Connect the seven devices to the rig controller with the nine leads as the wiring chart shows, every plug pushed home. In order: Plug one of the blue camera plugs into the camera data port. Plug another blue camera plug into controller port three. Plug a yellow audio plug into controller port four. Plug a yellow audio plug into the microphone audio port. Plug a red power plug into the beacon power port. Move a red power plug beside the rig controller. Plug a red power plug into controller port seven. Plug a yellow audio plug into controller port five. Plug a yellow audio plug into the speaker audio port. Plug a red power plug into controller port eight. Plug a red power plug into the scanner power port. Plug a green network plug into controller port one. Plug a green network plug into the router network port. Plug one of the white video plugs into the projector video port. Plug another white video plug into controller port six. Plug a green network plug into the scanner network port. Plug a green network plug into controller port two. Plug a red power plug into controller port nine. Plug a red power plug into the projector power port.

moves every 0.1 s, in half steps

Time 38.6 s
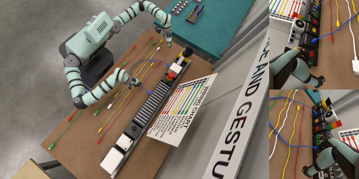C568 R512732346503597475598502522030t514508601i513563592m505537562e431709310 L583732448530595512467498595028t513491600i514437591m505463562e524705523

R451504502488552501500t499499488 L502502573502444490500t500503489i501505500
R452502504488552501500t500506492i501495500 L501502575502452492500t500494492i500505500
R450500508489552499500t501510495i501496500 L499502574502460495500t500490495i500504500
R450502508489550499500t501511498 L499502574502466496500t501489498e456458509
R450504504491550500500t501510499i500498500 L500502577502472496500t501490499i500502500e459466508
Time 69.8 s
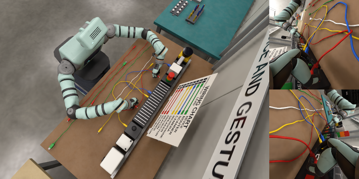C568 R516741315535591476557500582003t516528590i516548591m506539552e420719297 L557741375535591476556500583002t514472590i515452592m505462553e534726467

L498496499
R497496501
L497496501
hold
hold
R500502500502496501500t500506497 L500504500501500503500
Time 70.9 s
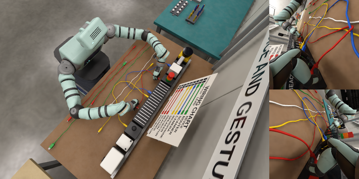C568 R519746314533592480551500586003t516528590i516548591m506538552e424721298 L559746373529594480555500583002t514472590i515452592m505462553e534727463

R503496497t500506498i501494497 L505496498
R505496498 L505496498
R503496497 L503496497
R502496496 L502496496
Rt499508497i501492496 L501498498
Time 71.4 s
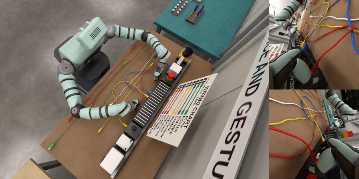C568 R520745313533592480551500586003t516528590i516548591m506538553e425721299 L560746372529594480556501583002t515472590i515452592m505462553e534727461

Rt500510495i502491494 Lt500490496i502510494
Rt500511494i502489493 Lt500489495i503512493
Rt500513493i502488492 Lt500487494i503513492
Rt501514493i501487492 Lt501485492i503514490
R501498503t501515492i500487491 Lt501484491i503515489
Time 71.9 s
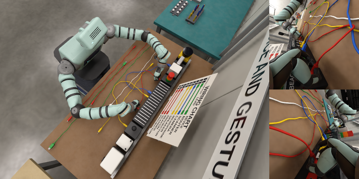C568 R520745313533592480551500586002t516528590i517548591m506538553e425721299 L560746372529594480555500583002t515472590i515453592m505462553e534727461

Rt501519489i502483488 L502496501t502479488i505519485
R503498497t502522486i505480484 L506498501t503476485i505522482
R508500493 L510498498t503476484i505522481
R509500491t502523485i505479483 L512498497
R510502487500500500500t501522486 L515500496
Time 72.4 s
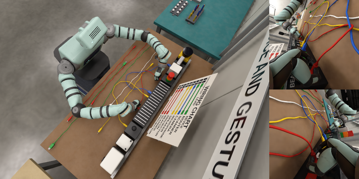C568 R521746313534592480550500586001t517529589i516548591m506538553e427722300 L561746372529594480556501583001t514471590i516452592m505462553e534727460

R513502486 L516500494
R513502486 L515500491
L515500491
hold
hold
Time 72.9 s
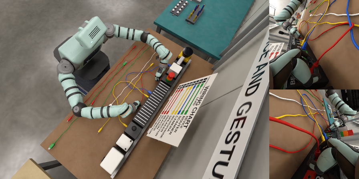C568 R522746311534592480550500586000t518535587i517543588m506538552e428722301 L563746371529594480556500583000t515470589i516452592m505462553e534727458

Rt500518488i504482487
hold
Rt501519487i505481486
Rt500518487i504482486
R500498500t500516490i504485489m500501500
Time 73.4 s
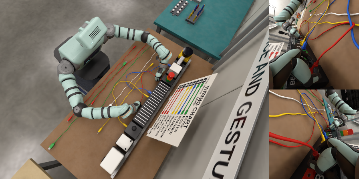C568 R523746310534592480550500586000t518535589i516541591m506538553e428722301 L563746371529594480556500583000t516470589i516452592m505462553e534727459

hold
hold
Rt499512493i503489492
Rt499511494
hold
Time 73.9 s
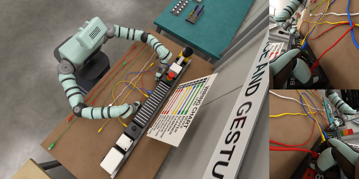C568 R523746310534592480550500586000t518535590i516542591m506539552e428722301 L563746371529594480556500583000t516470589i516452592m505462553e534727459

R494498504m500499500
R487496509500502500500
R479494517500506500500t499511493
R472494522500508500500t499512493
R468496527500512500500t499514490i503487489e467490485
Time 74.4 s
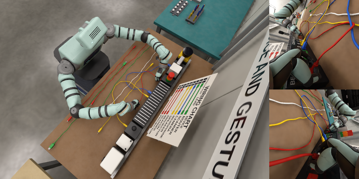C568 R518745314533592478554500584000t518535590i516542592m506538552e423721298 L563746371529594480556500583000t516470589i516452592m505462553e534727459

R468496532502518501500t500516488i504484487
R467498538503526499500t500518486i504483485
R468502545501534498500t501520484i505481483
R471506544501534498500t502522482i506480480
R474510539501530498500
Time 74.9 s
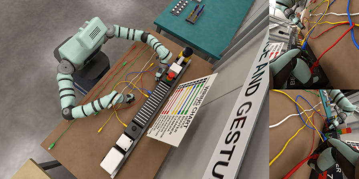C568 R509746324528591471574499567000t518536590i516542591m506538552e414717295 L563746371529594480556500583000t516470589i516452592m505462553e534727459

R481524527503522499500t501521483i505480481
R492536514502512501500i505481482
R498534504500506500500m500500501
R499526502t501519485i505482484
R499516502t500512492i503488491m500500502
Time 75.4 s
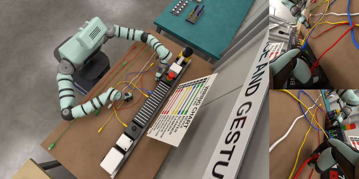C568 R506754327525591468581498558000t518536590i516542592m506538553e413719294 L563746371529594480556500583000t516470589i516452592m505462553e534727459

Rt497493503i499508502m500500504
R502500501t495476506i497528505m500498507
Rt495471505i497531504m500499505
Rt497476502m500500506
Rt499486499
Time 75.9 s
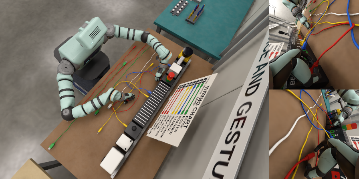C568 R507755327525591468581498558031t513510596i513571596m506536560e413720294 L563746371529594480556500583000t516470589i516452592m505462553e534727459

hold
Rt500498500
hold
Rt500501500
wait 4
R502500501
R504500500
hold
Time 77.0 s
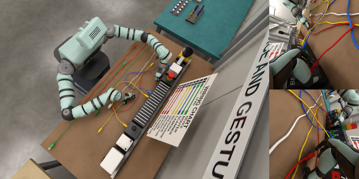C568 R507755327525591468581498558038t513505595i513574596m506537562e413720294 L563746371529594480556500583000t516470589i516452592m505462553e534727459

R500500500500502500500
hold
hold
R502492501t501499501
R502486501
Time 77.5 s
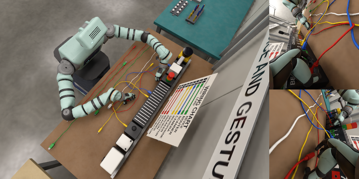C568 R507755327525591468582498558038t513505595i513574596m506537562e413720294 L563746371529594480556500583000t516470589i516452592m505462553e534727459

R500476500
R500468500t500502498i500498498
R503462499t500507495i500493495
R508456497t501512495i501488496
R511458494t501511497i501489498
